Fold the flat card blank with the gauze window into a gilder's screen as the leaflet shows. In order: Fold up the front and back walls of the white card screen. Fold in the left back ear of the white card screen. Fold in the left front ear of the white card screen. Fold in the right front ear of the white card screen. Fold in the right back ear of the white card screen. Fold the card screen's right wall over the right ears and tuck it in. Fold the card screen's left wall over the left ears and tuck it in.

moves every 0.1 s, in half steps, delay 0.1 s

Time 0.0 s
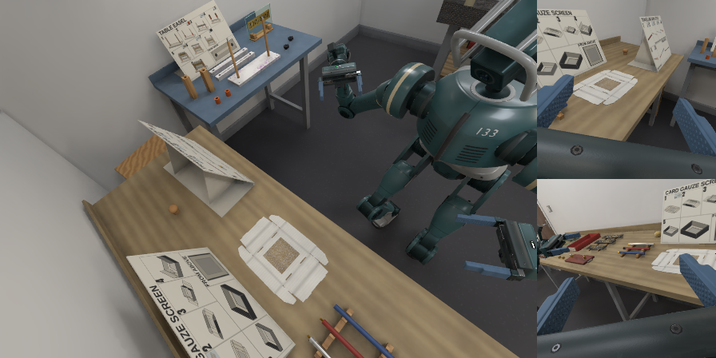C555 R540639419490506401401508510110e565709482 L588655300404508528529513595110e692706292

hold
R500496500 L500496500
R500488500e500488500 L500488500e500488500
R500476500e502476499 L500476500e501476502
R500466500e502466499 L500466500e501464502
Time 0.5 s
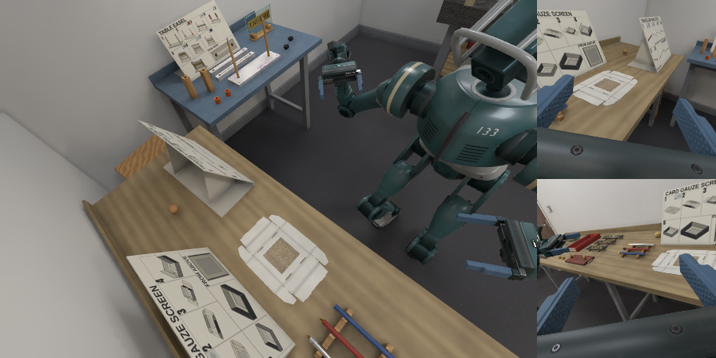C555 R540636419490506401401508510110e565706482 L588652300404508528529513595110e691703291

R500456500e496458502 L500456500e498458496
R500450500e493450504 L500450500e496452493
R500452500e495452503 L500450500e499454494
R500456500e498458501 L500458500e499458498
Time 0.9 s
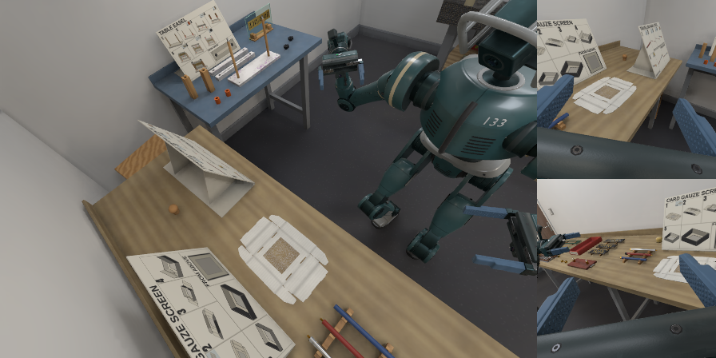C555 R540626419490506401401508510110e564696483 L588642300404508528529513595110e691693290

R500458500e500460500 L500460500e500460500
R500458500e500458500 L500460500e500458500
R500462500e502462499 L500460500e501460502
R500462500e502462499 L500460500e501460502
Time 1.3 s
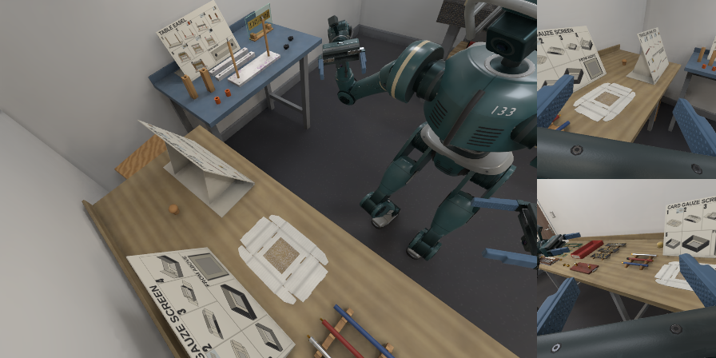C555 R540617419490506401401508510110e564687483 L588633300404508528529513595110e691684290

R500460500e500460500 L500460500e500460500
R500462500e502460499 L500462500e501462502
R500460500e500460500 L500460500e500460500
R500460500e500460500 L500460500e500460500
